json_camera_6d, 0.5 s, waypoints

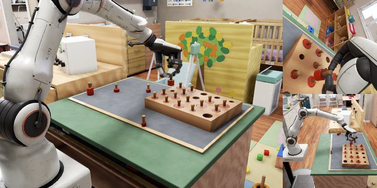R 146 -78 1158, 26 96 9, 85 -28 45, 2, tips 24 49 154, 26 80 156, 9 64 89, -15 60 80, -31 60 72. Base. Camera 494, -3 -94 -35
{"arm": {"position": [0.146, -0.078, 1.158], "rotation": [-0.460, 0.039, 0.887, 0.848, -0.277, 0.452], "gripper": 0.002, "thumb": [0.024, 0.049, 0.154], "index": [0.026, 0.080, 0.156], "middle": [0.009, 0.064, 0.089], "ring": [-0.015, 0.060, 0.080], "little": [-0.031, 0.060, 0.072]}, "base": [0.000, 0.000, 0.000]}

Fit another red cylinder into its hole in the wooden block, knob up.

{"arm": {"position": [0.255, -0.045, 1.141], "rotation": [-0.248, 0.010, 0.969, 0.946, -0.214, 0.244], "gripper": 0.000, "thumb": [0.025, 0.057, 0.151], "index": [0.027, 0.075, 0.154], "middle": [0.009, 0.064, 0.089], "ring": [-0.015, 0.061, 0.079], "little": [-0.030, 0.059, 0.073]}, "base": [0.000, 0.000, 0.000]}
